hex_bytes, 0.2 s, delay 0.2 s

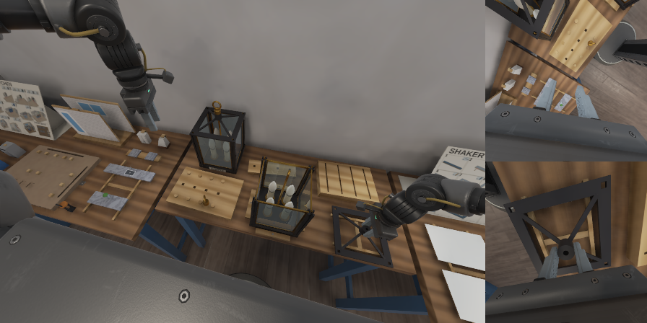R 473 702 218, 0 100 0, 23 0 97, 30. L -280 375 451, 0 100 0, 10 0 -99, 38. Base. Head 14 52. Camera 769, 0 79 62, 100 0 0

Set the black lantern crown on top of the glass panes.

84C7FF6BD800800800D45800800800800800800A7F800800800800800
